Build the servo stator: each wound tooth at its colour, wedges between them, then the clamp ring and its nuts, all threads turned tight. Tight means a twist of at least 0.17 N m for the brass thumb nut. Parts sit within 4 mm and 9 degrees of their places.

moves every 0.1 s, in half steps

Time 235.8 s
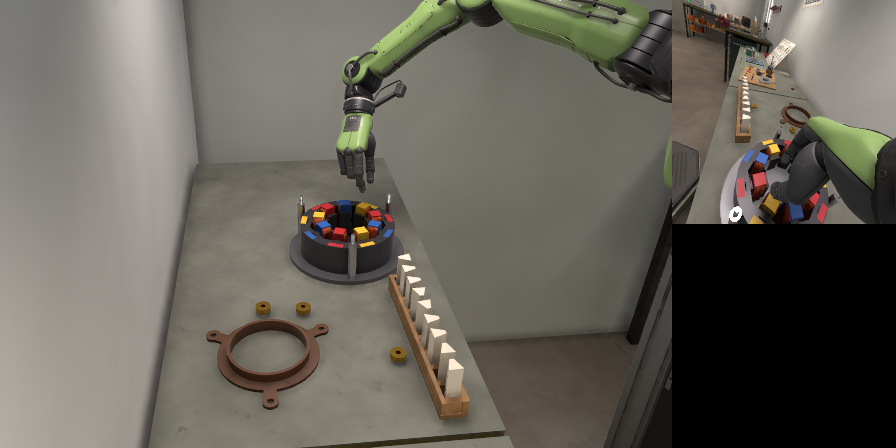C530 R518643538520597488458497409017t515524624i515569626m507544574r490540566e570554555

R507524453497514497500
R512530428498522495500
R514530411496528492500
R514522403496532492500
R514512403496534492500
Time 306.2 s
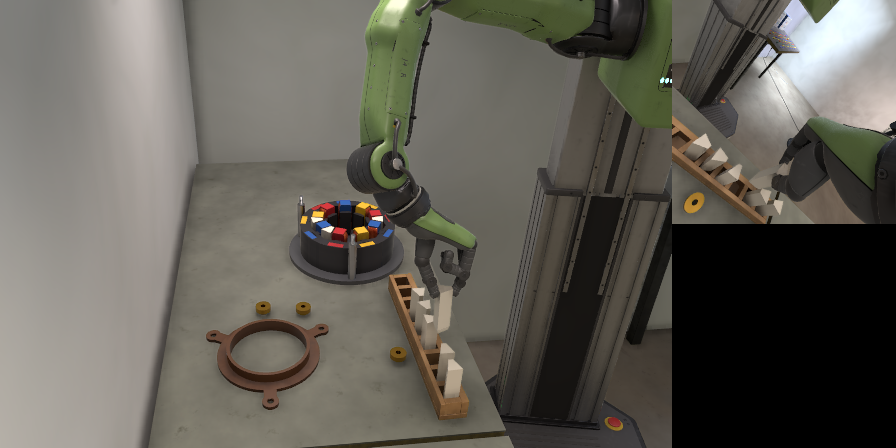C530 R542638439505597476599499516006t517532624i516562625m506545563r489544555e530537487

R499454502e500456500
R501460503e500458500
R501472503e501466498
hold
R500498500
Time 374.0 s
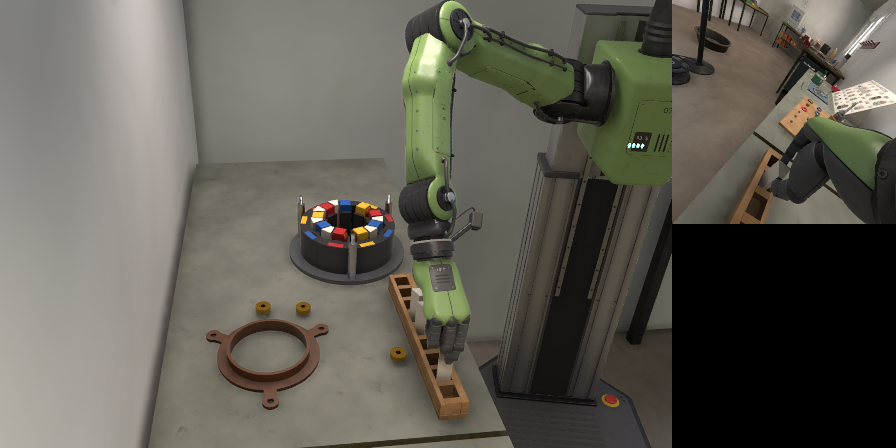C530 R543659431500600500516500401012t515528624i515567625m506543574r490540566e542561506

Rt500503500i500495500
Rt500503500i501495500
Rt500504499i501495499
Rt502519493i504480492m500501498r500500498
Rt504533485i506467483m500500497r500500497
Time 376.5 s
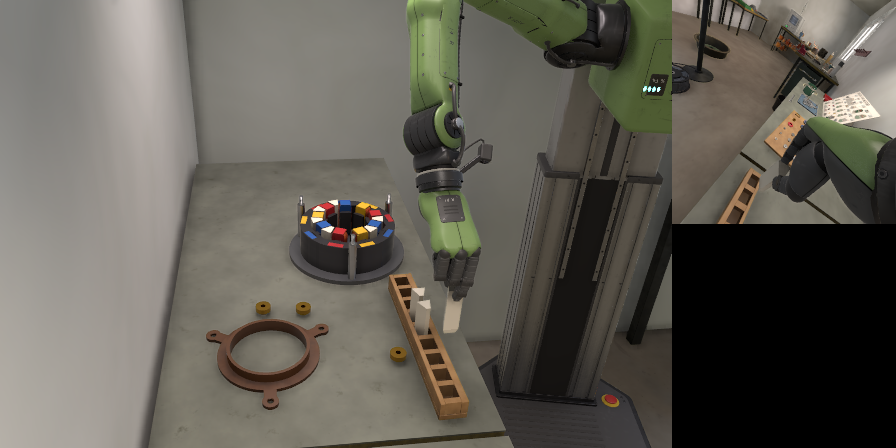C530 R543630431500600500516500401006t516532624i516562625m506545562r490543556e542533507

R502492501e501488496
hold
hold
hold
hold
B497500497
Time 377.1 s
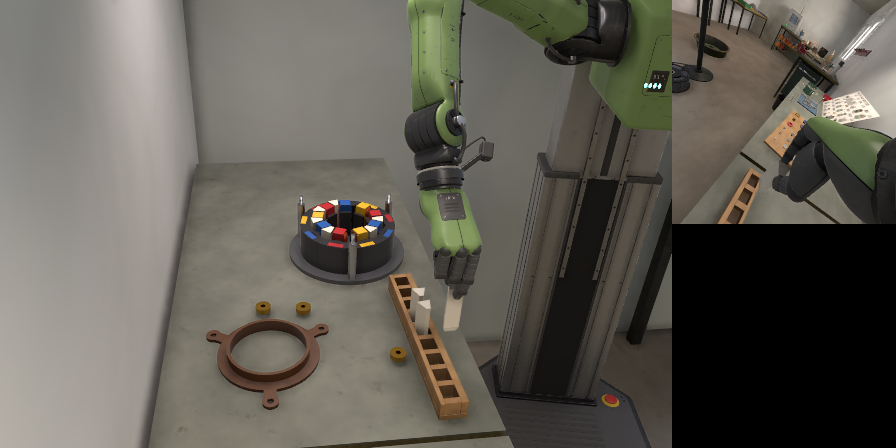C530 R543630431500600500516500401006t516532624i516562625m506545562r490543556e542531506

B488500487
B473501474
R498496510 B458501464
R499492515 B447501458
R502494511 B444501452
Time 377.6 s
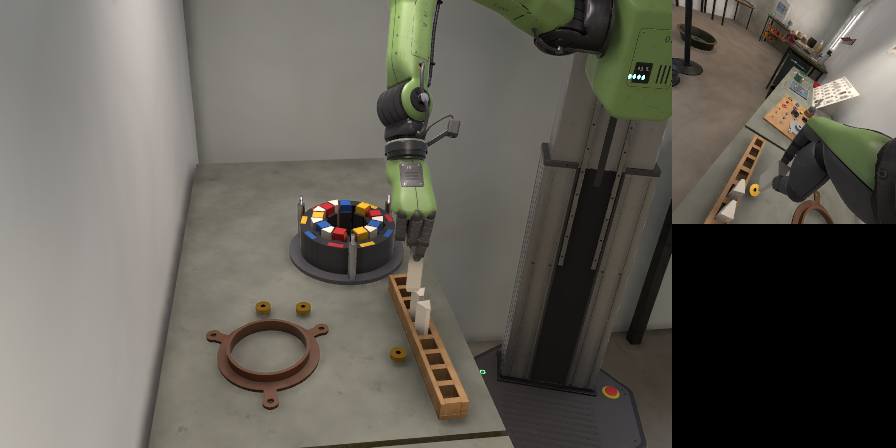C530 R530630462500600500503500400006t516532623i516562625m506545562r490543556e540531537

B447501451
B455501457
B467500468
B482499484
R502502490
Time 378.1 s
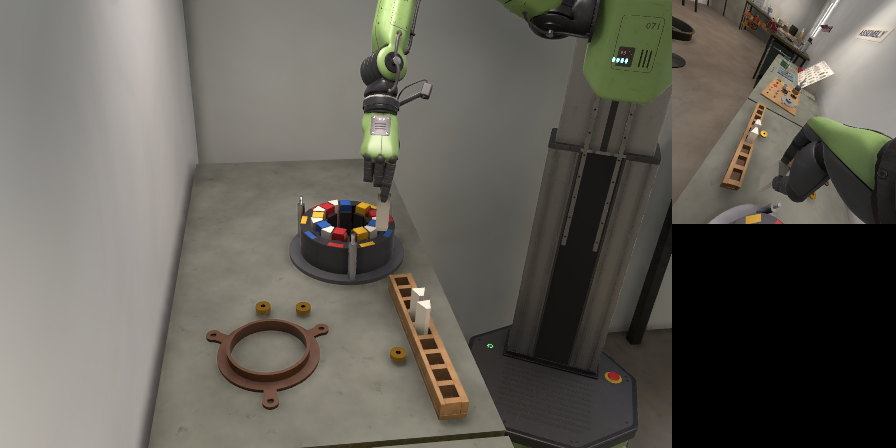C530 R523629502500600499489499401006t516532624i516562625m506545562r490543556e543532574

hold
hold
hold
hold
hold
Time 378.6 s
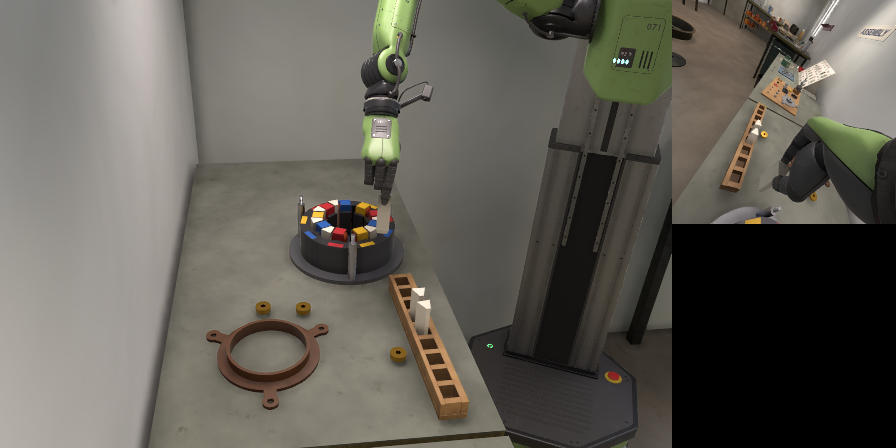C530 R523630500500600500490500401006t516532624i516562625m506545562r490543556e543531573

hold
hold
hold
R499498504 B500500500
R485500518498494499500
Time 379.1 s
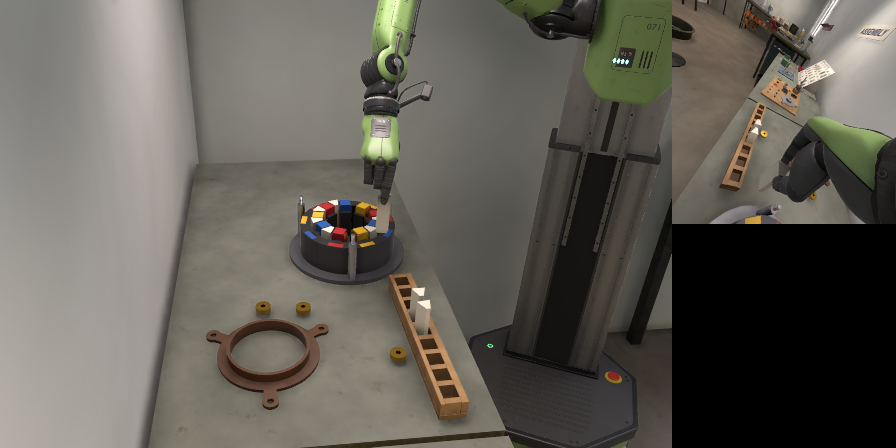C530 R523630501500600500489500401006t516532623i516562625m506545562r490543556e543532574

R467502532498486499500
R447506551496480499500
R439506561494478500500
R451506552496482500500
R468504535497488501500
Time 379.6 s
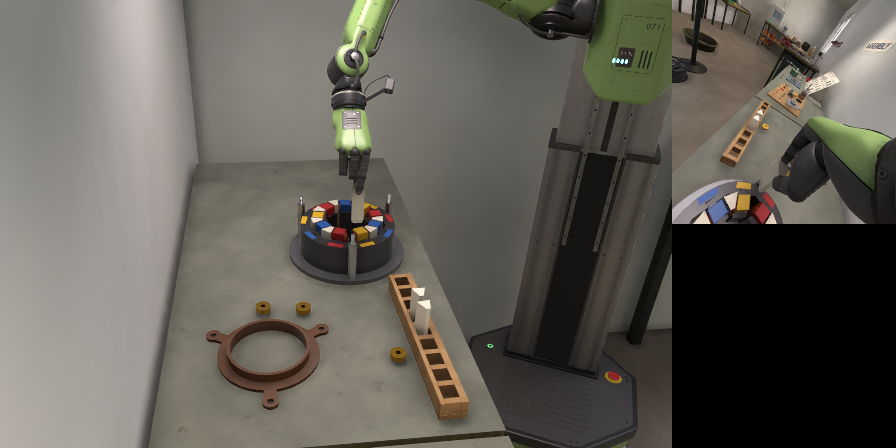C530 R511631513501600496506495400006t516532624i516562625m506545562r490543556e537540587

R488502515499494502500
R497500503t506537481
hold
hold
hold
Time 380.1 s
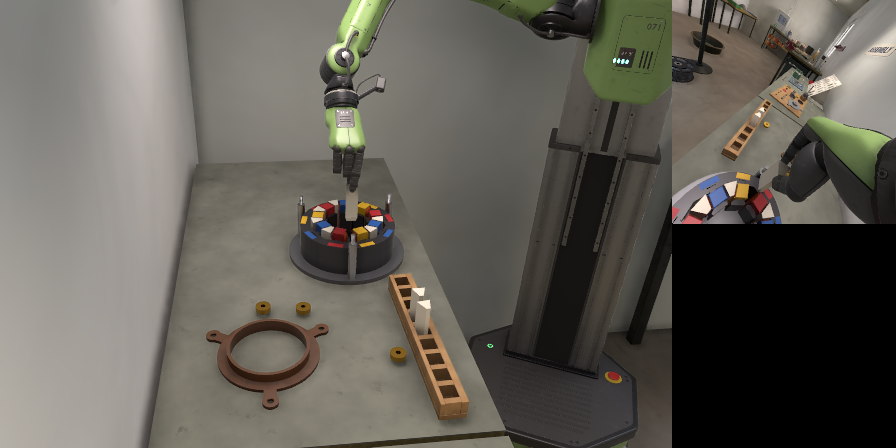C530 R509632515501600495508495400006t516532623i516562625m506545562r490543556e537542589

R503500499
R503500499
hold
R500500500
R500508500e500510500
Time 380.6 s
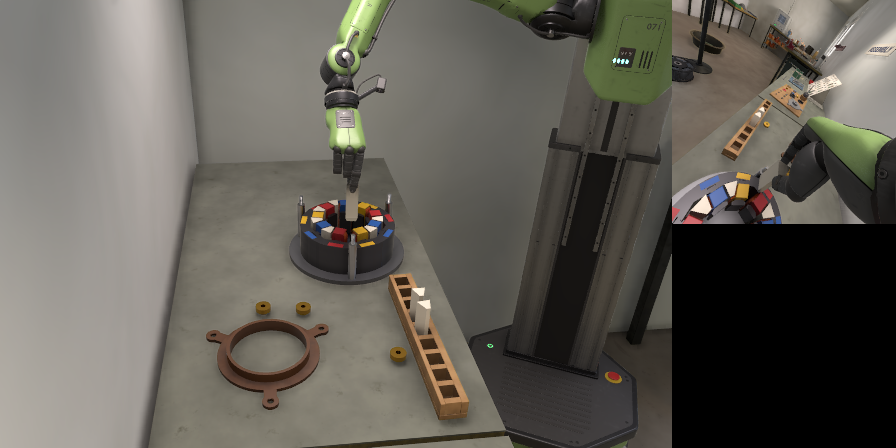C530 R509632515501600495508495400006t516532623i516562625m506545562r490543556e537542589

R500522500e500524500
R500532500e500532500
R500528500e500528500
Re500514500
hold
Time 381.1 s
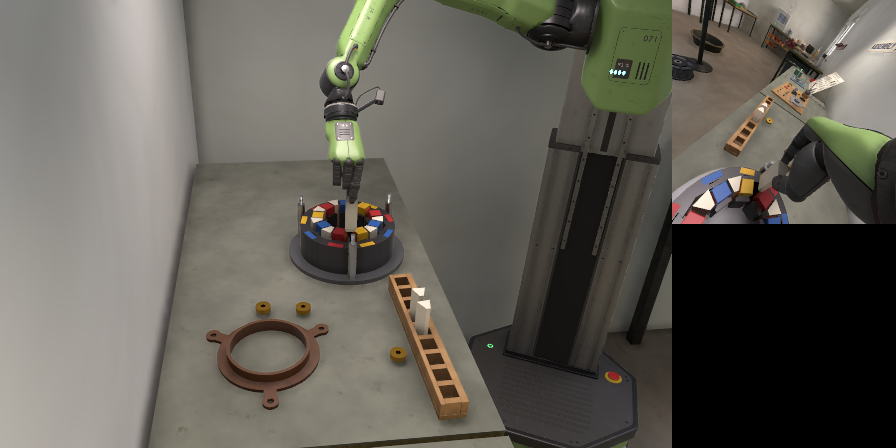C530 R509638515501600495508495400006t516532623i516562625m506545562r490543556e537548589

R503498499
hold
hold
R500502500
R500502500503500499500
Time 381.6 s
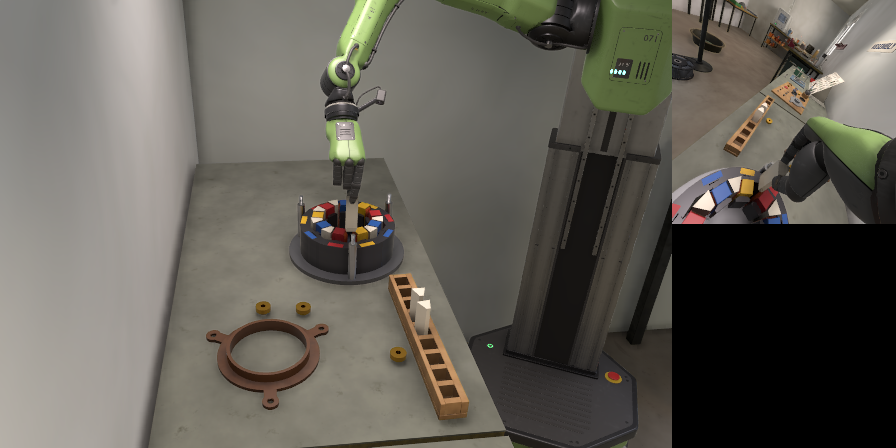C530 R509638515500600496508496400006t516532623i516562625m506545562r490543556e537547589

hold
R501500498
hold
hold
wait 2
R500502500
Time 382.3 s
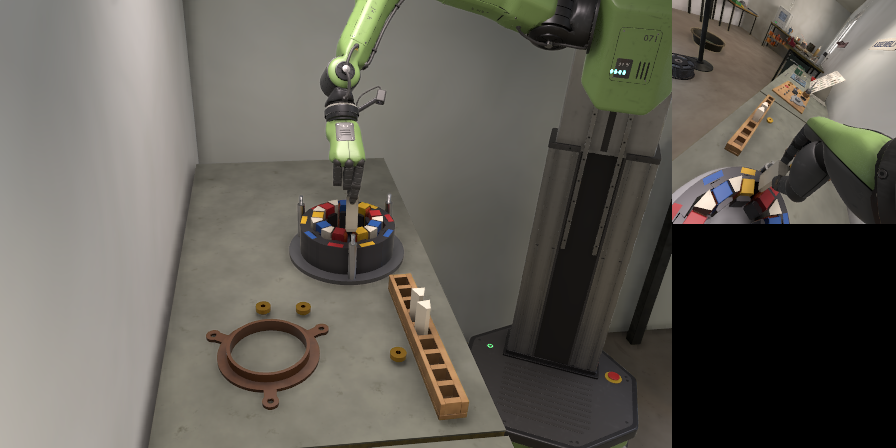C530 R509638515501600497508497400006t516532623i516562625m506545562r490543556e537547588

R500504500
R500506500
R501506498
R503506499
R500506500
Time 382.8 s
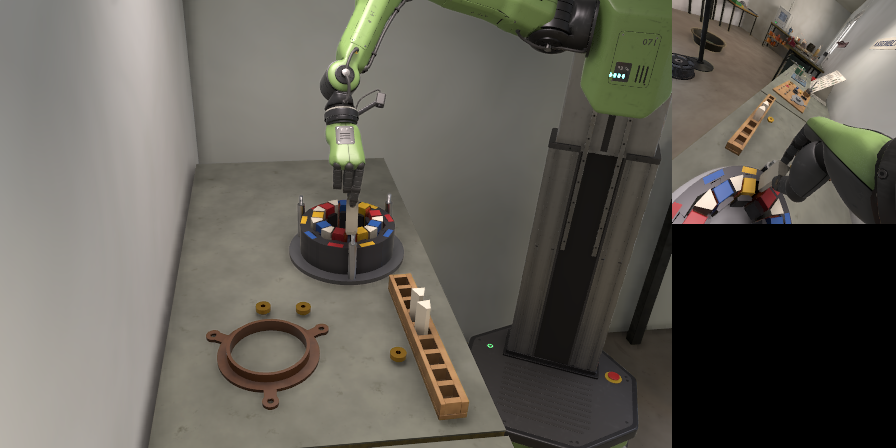C530 R509640515501600496508496400006t516532623i516562625m506545562r490543556e537549588

R500508500
R500510500
R500510500e500510500
R502510501e500512500
R501510498e500510500
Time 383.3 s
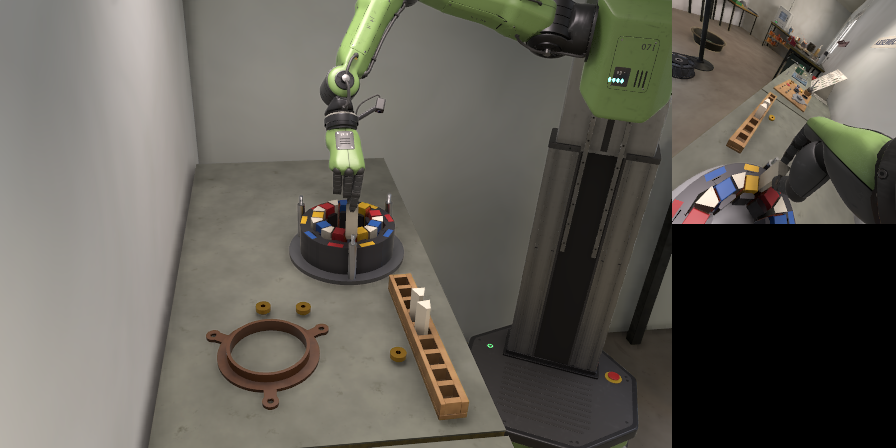C530 R509642515501600496508496400006t516532624i516562625m506545562r490543556e537552588

R501508498e501508498
R500506500e500508500
R500506500e500506500
hold
R502504501
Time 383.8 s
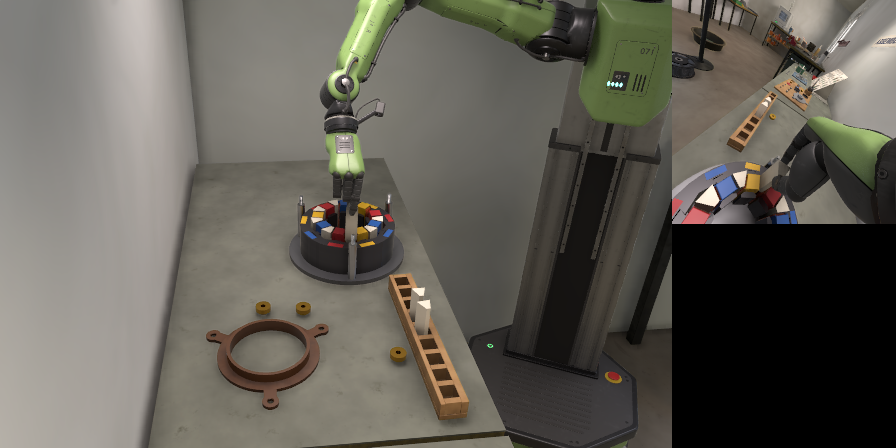C530 R509644515501600496508496400006t516532623i516562625m506545562r490543556e537554588

hold
R500502500
R500502500
hold
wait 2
R501506498e500508500
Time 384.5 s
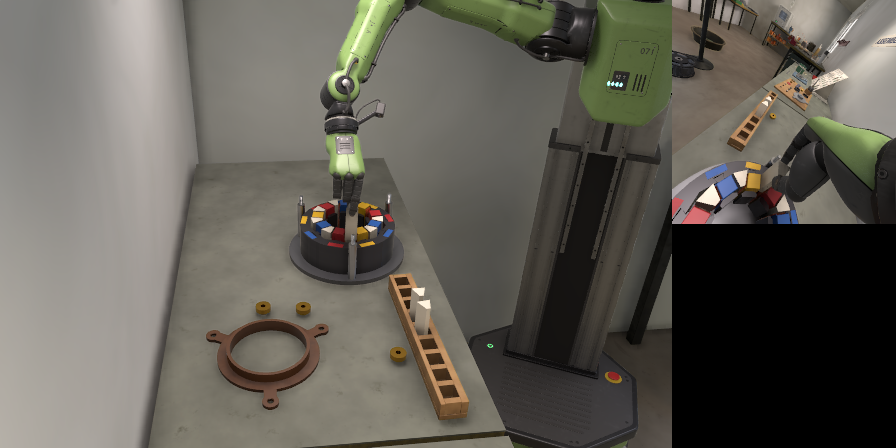C530 R509645515501600497508497400006t516532623i516562625m506545562r490543556e537554588

R501520498e500522500
R500536500e501536498
R500546500e501542498
R501550498e501546498
R501548498e501544498
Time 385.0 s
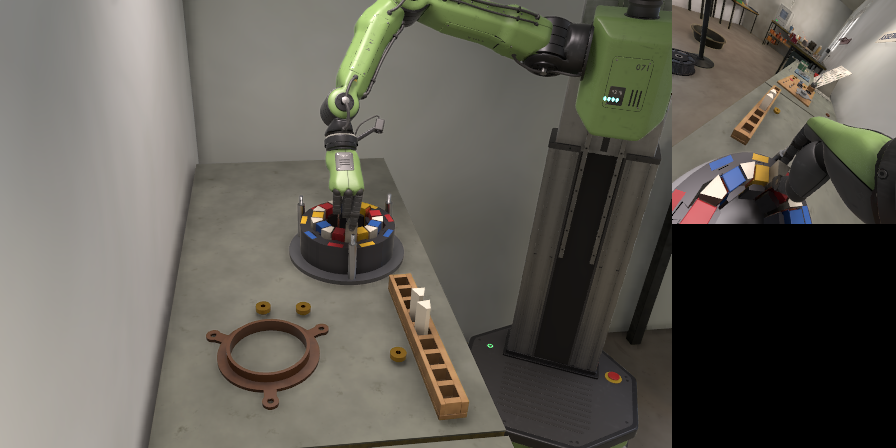C530 R509654515501600497508497400006t516532623i516562625m506545562r490543556e537563588

R501536498e500540500
R500518500e500524500
hold
hold
hold
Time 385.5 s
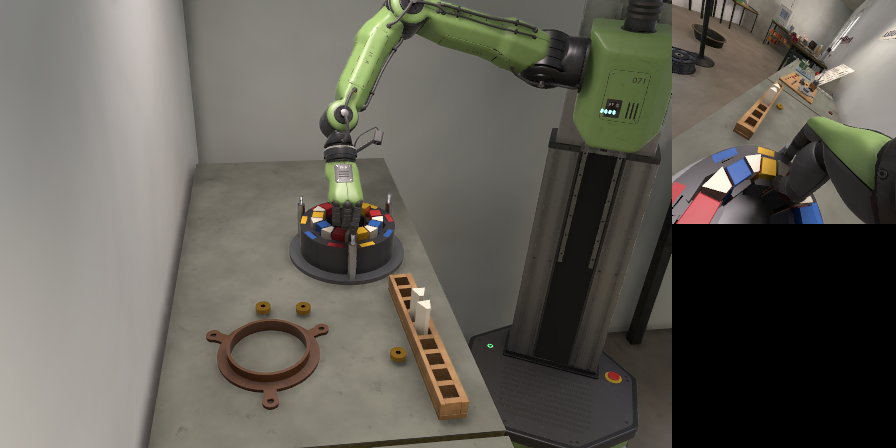C530 R509659515501600497508497400006t516532623i516562625m506545562r490543556e537569588

hold
Rt503524491i504476490
Rt500504499i500496499
Rt500499500i500501500
Rt500498500i500502500
Rt500497500i500503500
Rt500495500i500504500m500500502r500499502
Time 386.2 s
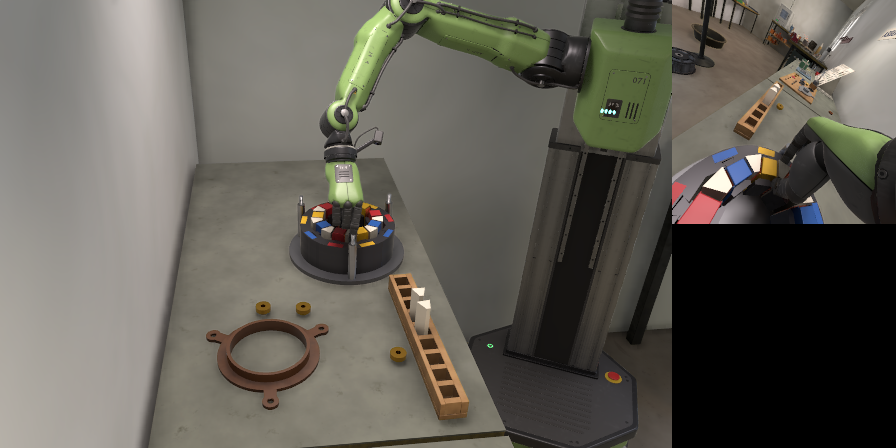C530 R509659515501600497508496400012t516528624i515566625m506545562r490543556e537569588

Rt500495500i500505500m500499506r500499505
Ri500502500m500499509r500497506
Rt500499500m500499508r500498507
Rm500500502r500499505
Rm500500502r500500504
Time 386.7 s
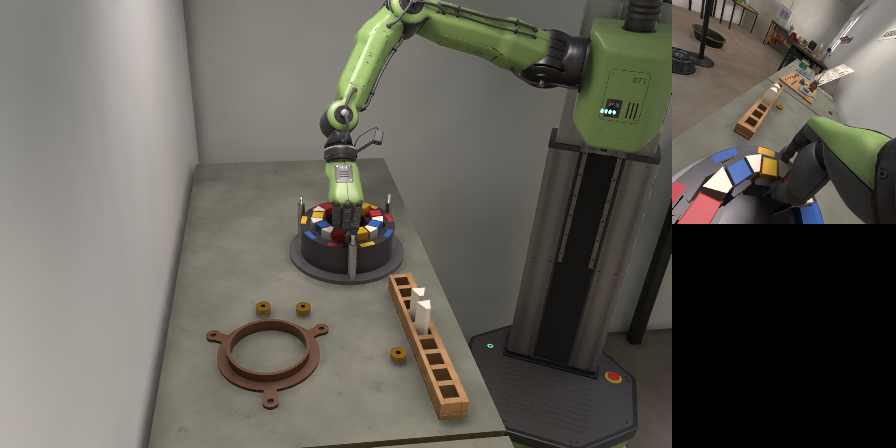C530 R509659515501600496508496400016t516525624i516569625m506543571r490540564e537569588

Rm500500502
Rt499500501
R500496500m500500502
R500486500e500486500
R500468500e501468498
R502454501e500456500
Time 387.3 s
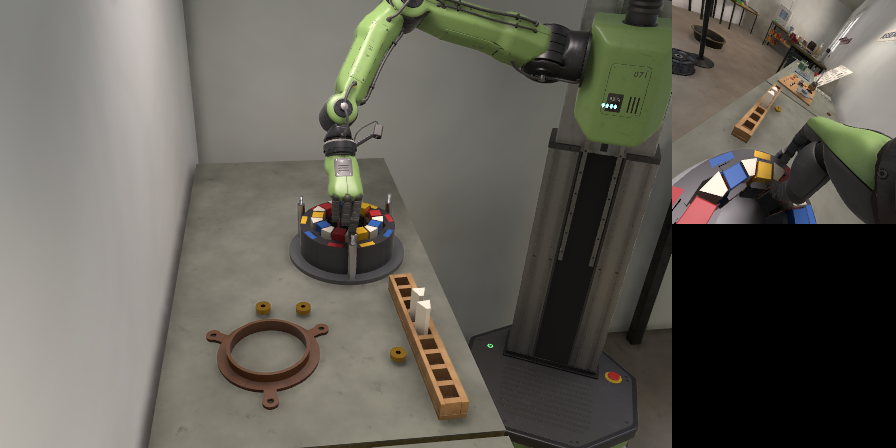C530 R509655515501600496508496400016t515525625i516569625m506543574r490540566e537565588

R504450501e500454500
R502452501e500454500
R502462501e500460500
R500480500
hold
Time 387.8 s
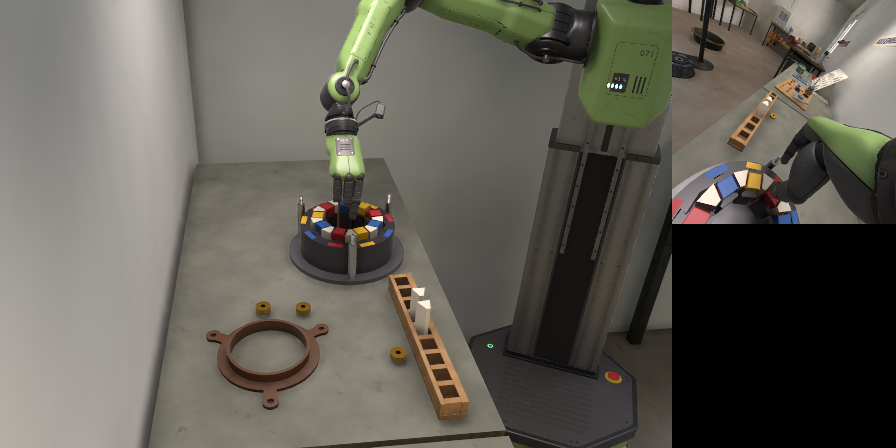C530 R509645515501600496508496400016t515525625i516569625m506543574r490540566e537555588

hold
hold
hold
hold
B502500507
B508500521
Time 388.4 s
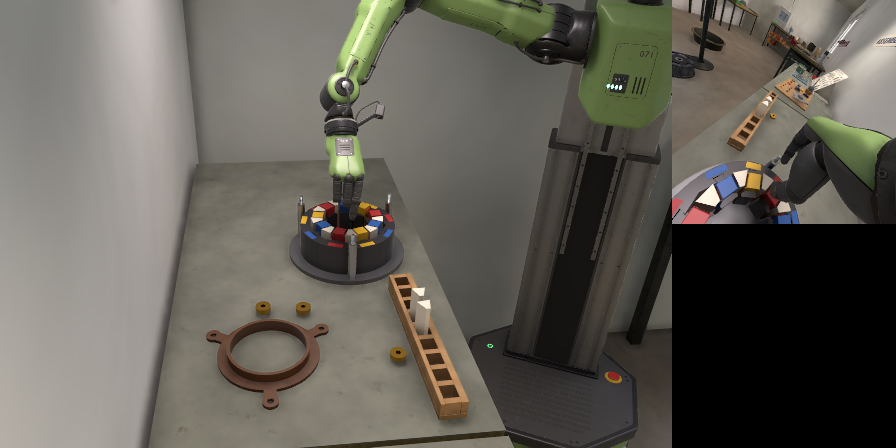C530 R509645514501600496509496400016t515525625i516569625m506543574r490540566e537555587

R501500496 B515501540
R503502492 B520501554
R503502491 B523501561
B523501561
B520501554
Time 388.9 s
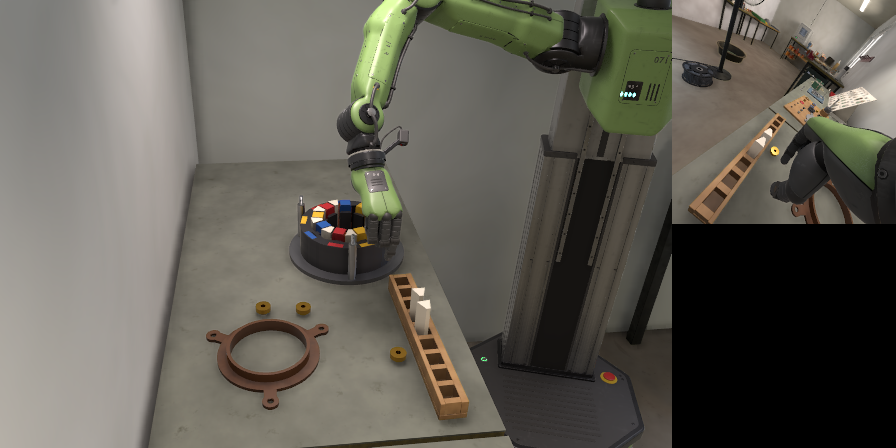C530 R522645480502600497525496403016t515525625i516569625m506543574r490540566e537555553

B514501539
B508500520
R498498506
R497498508
R498500506
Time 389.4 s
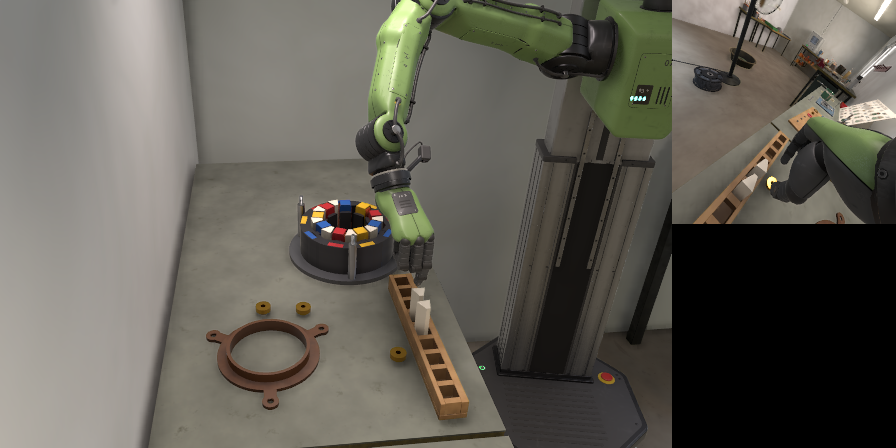C530 R532645462502600497535496406016t515525625i516569625m506543574r490540566e539555540

hold
hold
hold
hold
R503498499t500501500
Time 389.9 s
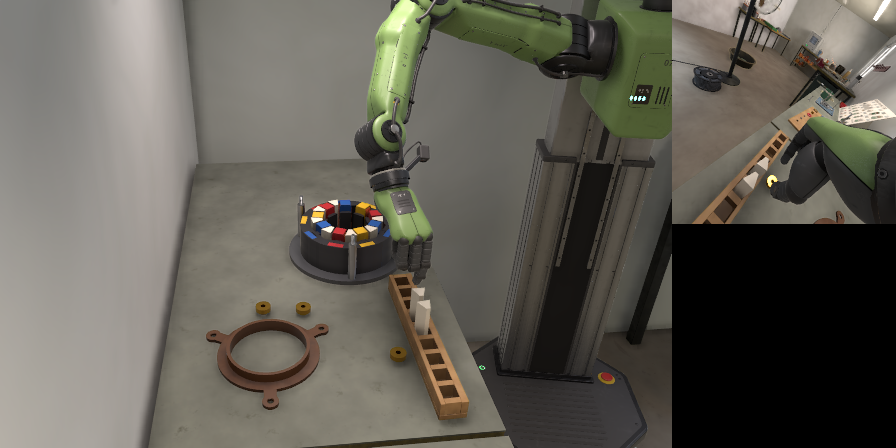C530 R532646462502600497534496406016t515525625i516569625m506543574r490540566e539555540

R516494487502504501500
R529490474504508501500
R534488470506510502500
R532488471503510503500
R519494484501506503500
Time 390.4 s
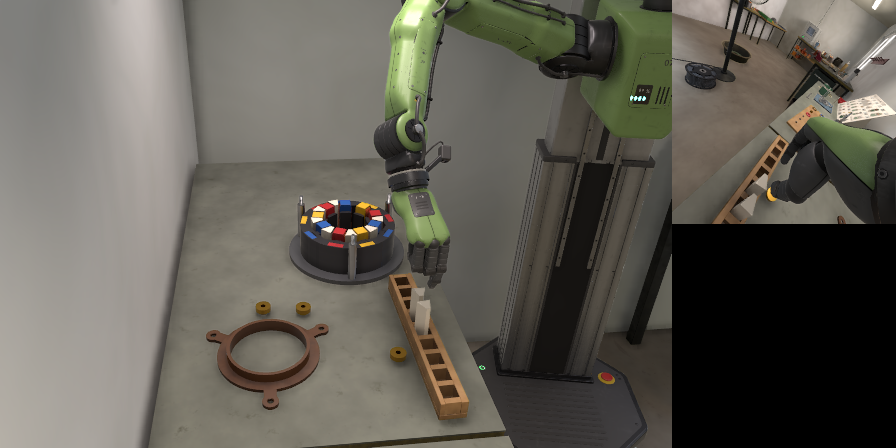C530 R538643457500600500528500404015t515526625i516569625m506543574r490540566e543550534

R506498496
hold
hold
hold
hold
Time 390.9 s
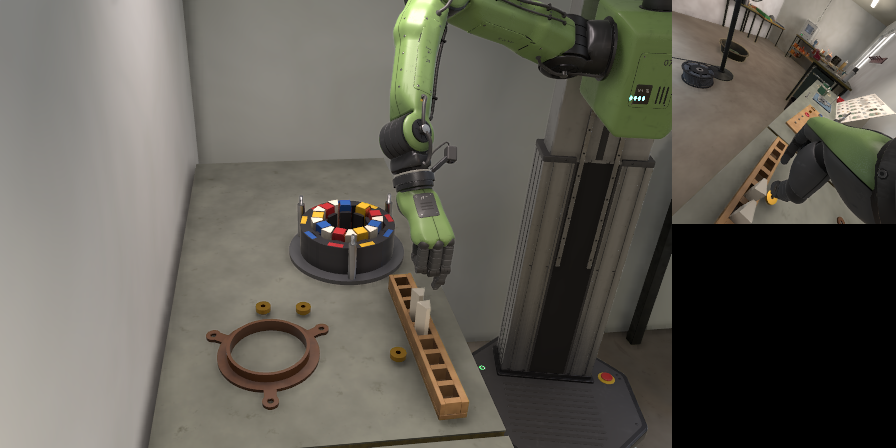C530 R539643456500600500527500404015t515526625i516569625m506543574r490540566e544549533

hold
hold
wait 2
R500504500
R500516500e500518500
R500532500e500534500
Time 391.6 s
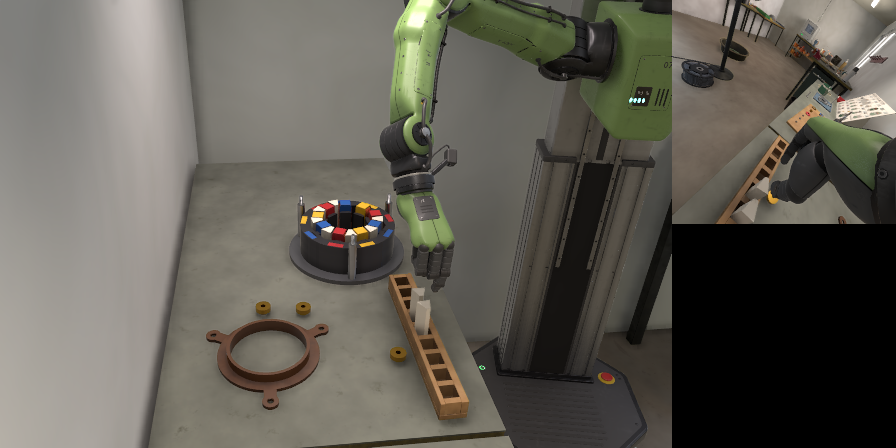C530 R539646456500600500527500404015t515526625i516569625m506543574r490540566e544551533

R500540500e500542500
R499534497e500536500
R501520498e501524498
hold
hold
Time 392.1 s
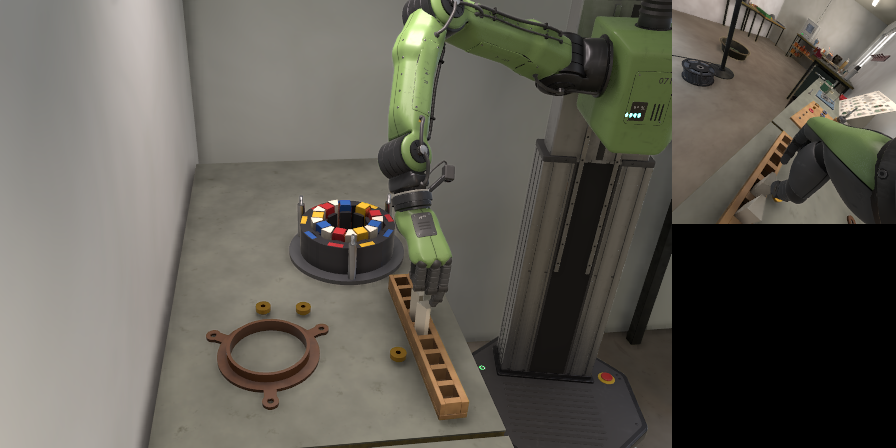C530 R539652456500600500527500404015t515526625i516569625m506543574r490540566e544558533

hold
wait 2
R501496503501496498500
R501492503501494498500
hold
hold
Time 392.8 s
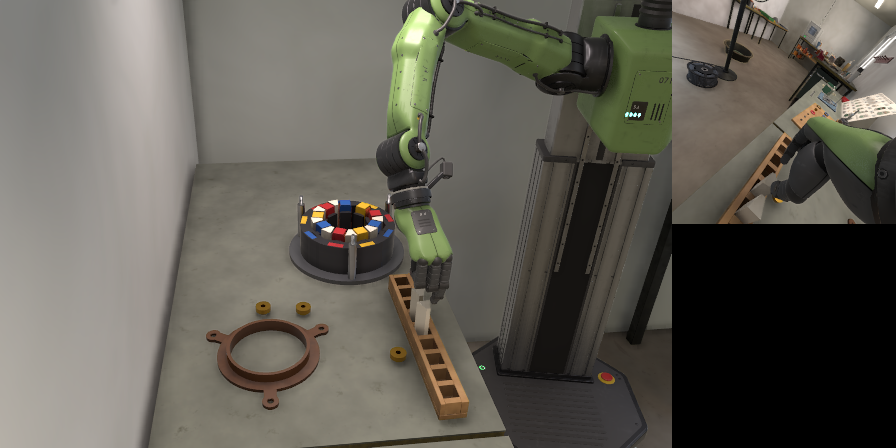C530 R539651456501600500530500405015t515526625i516569625m506543574r490540566e544558534

hold
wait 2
R502510501e501510498
R502526501e501526498
R500540500e501538498
R499540497e501540498
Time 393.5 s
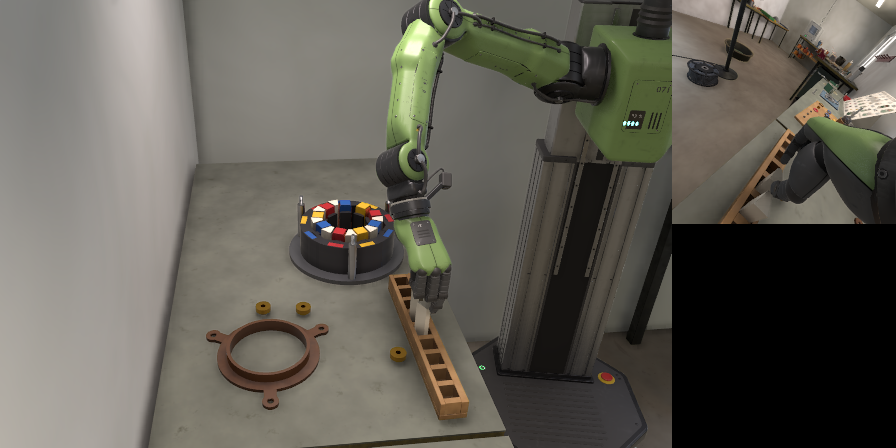C530 R539657457501600500530500405015t515526625i516569625m506543574r490540566e544563534

R499528497e501530498
hold
R502500501
hold
hold
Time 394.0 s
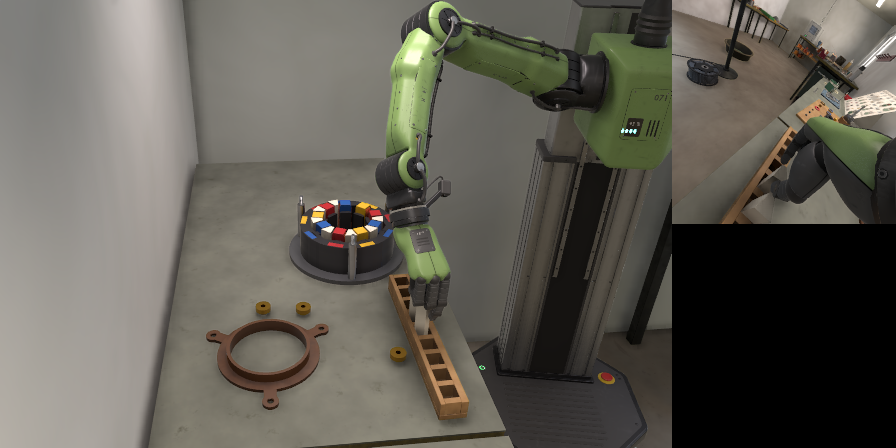C530 R539659456501600500530500405015t515526625i516569625m506543574r490540566e544566534

Rt500502500
Rt500506500i499496500
hold
Rt500506500i500495500
Rt500505500i501495500
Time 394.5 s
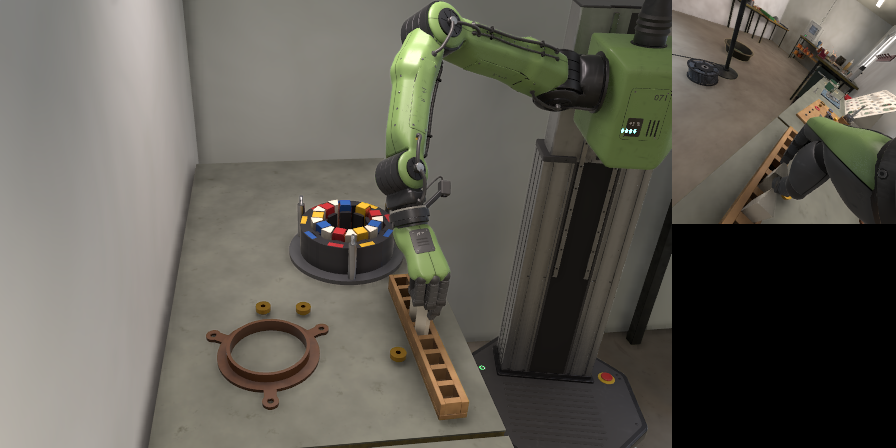C530 R539659456501600500530500405008t515531625i515566626m506543574r490540566e544566534

Rt501509497i502491497
Rt503524491i504476491m500500498r500500497
Rt505537481i507464482m500500497
Rt505540479i507463480m500500497r500500497
Ri507462480m500500497r500500497
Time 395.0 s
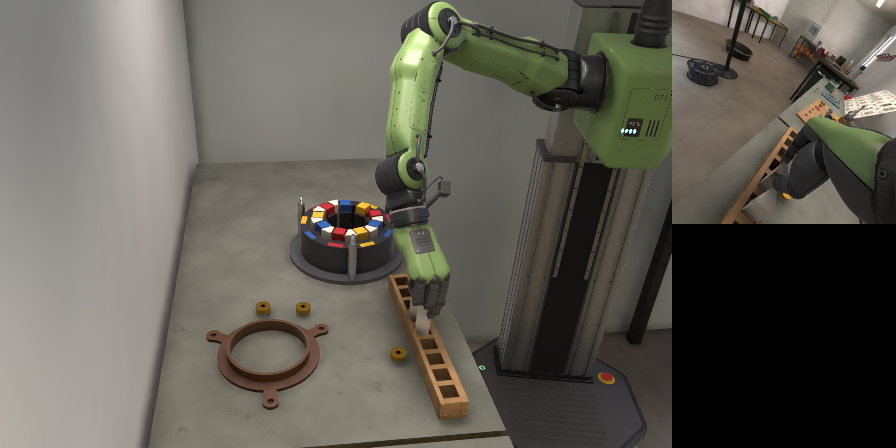C530 R539659456501600500530500405005t515533624i515564625m506543571r490540563e544566534

Rm500500497
Rm500500497r500500497
Ri507461479m500500497r500501497
hold
R500496500m500500497r500501497
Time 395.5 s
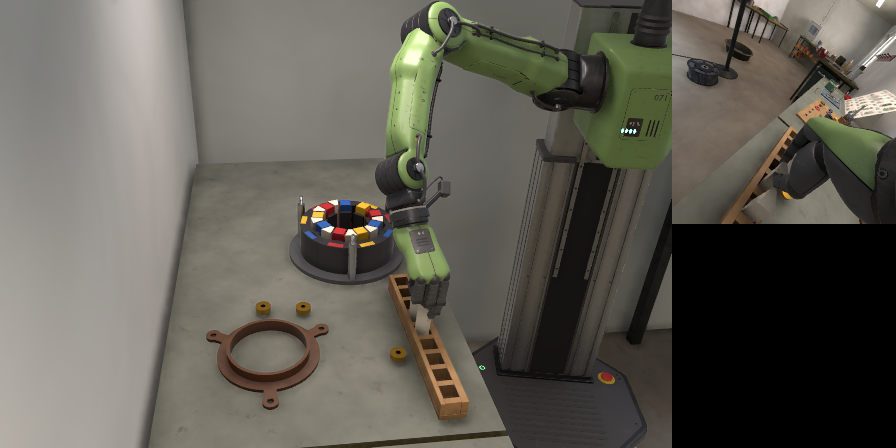C530 R539659456501600500530500405004t515534624i516564625m507543567r490541558e544566534

R500486500e501486498
R500470500e501470498
R502456501t506537480i507461479m500501498r500501499e500458500
R502446501e499454502
R501442503e499452502
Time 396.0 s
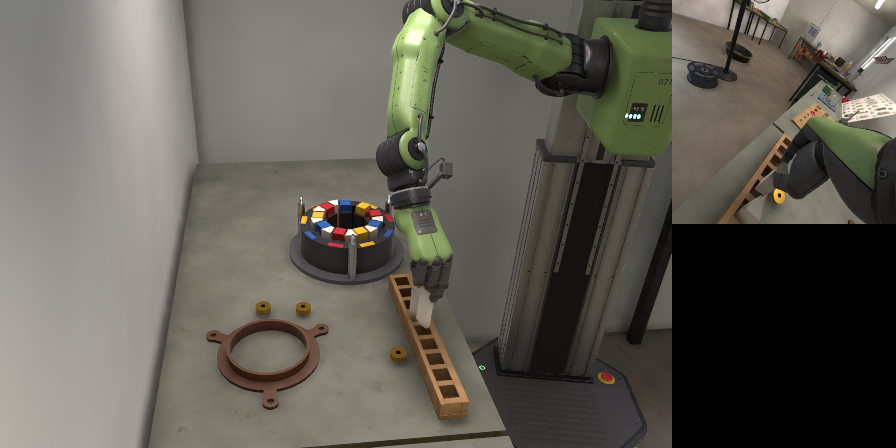C530 R539650456501600500530500405005t515534624i516564625m507544564r490542556e544558534

R499450502e499454502
R501454503e500456500
R501454503e500456500
R501452503e500454500
R501452503e500456500
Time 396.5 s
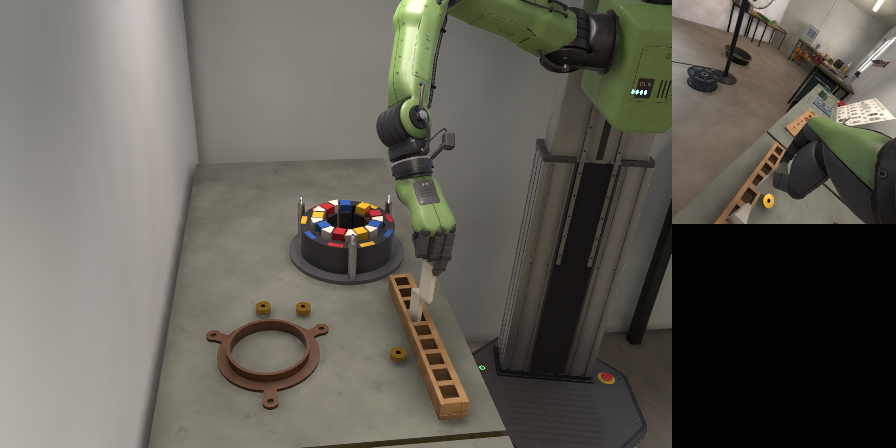C530 R539636456501600500530499405005t515534624i516564625m507544563r490543556e544546534

R501452503e500454500
R501454503e501456498
R501462503e501456496
R502476501e501468496
R502490501e501486498
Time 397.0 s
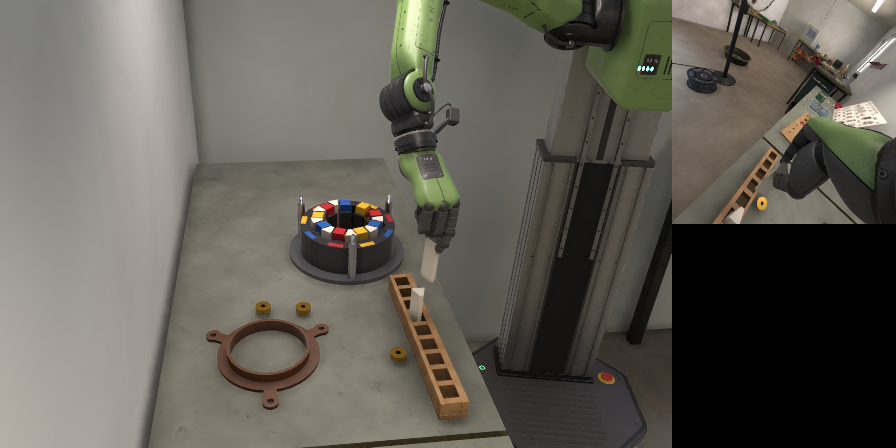C530 R539627456501600500530500405005t515534624i516564625m507544563r490543556e544534534

hold
hold
hold
hold
B500500499
B497500491
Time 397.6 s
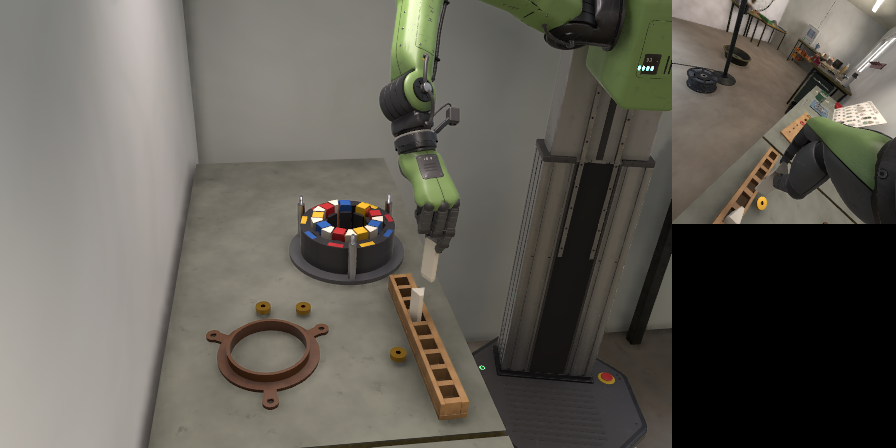C530 R539627457501600500530500405005t515534624i516564625m507544563r490543556e544534534

B493500478
R499498504 B489500462
R497498508 B486501448
B482501437
R499498504 B479501430
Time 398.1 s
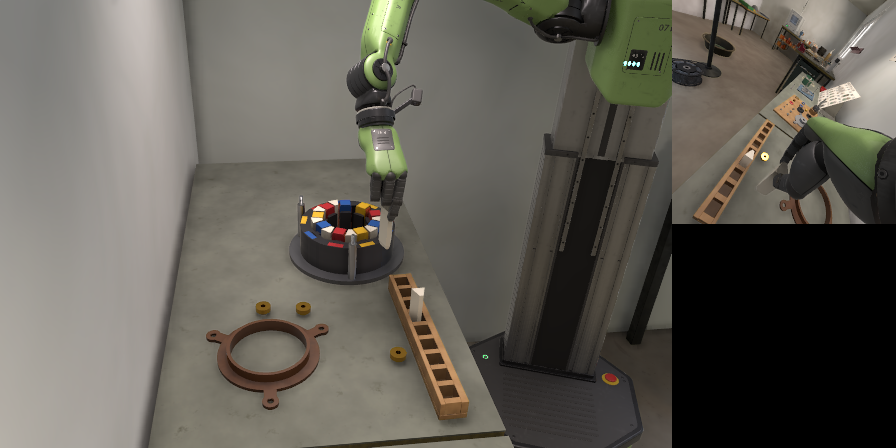C530 R521627486501600500513500401005t515534624i516564625m507544563r490543556e540534557

R499498502 B478502426
B479502424
B479502426
B480502433
B482501441
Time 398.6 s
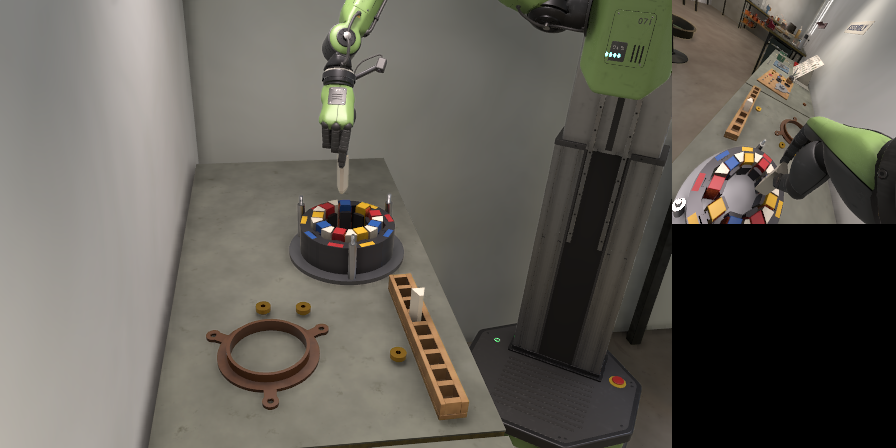C530 R504627537501600500487500401005t515534624i516564625m507544563r490543556e541534601

R503498497 B486501454
B490501466
R500500494 B495501481
hold
R500500494
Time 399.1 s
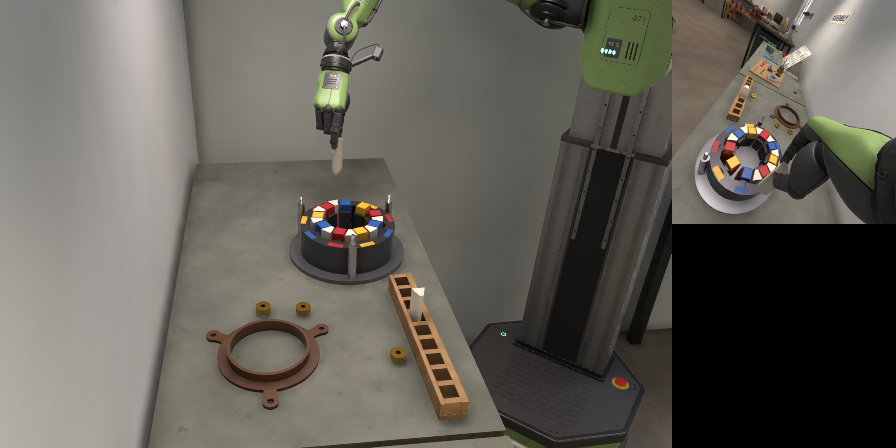C530 R502627555501600499478500402005t515534624i516564625m507544563r490543556e545534619

hold
hold
hold
hold
hold
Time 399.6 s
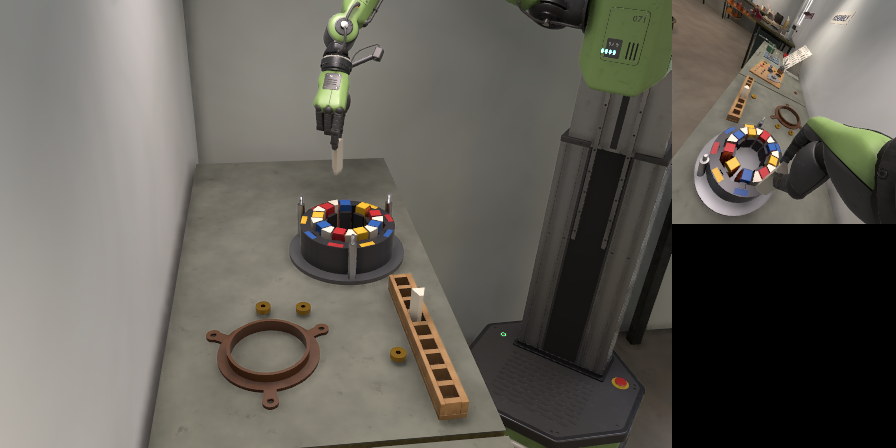C530 R502627554501600500478500402005t515534624i516564625m507544563r490543556e545534618

hold
R521510484500506500500
R541520470500514500500
R551524466503518499500
R548522469503516499500
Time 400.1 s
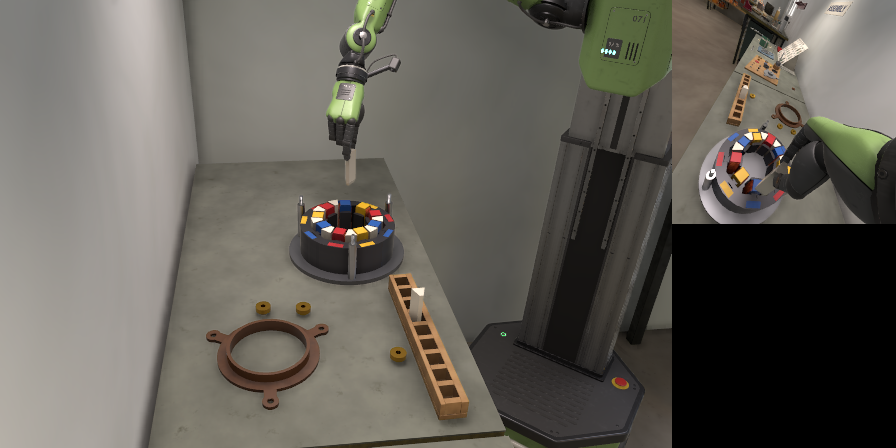C530 R509630549501600500470501405005t515534624i516564625m507544563r490543556e545532614

R530514481502510501500
hold
hold
hold
hold
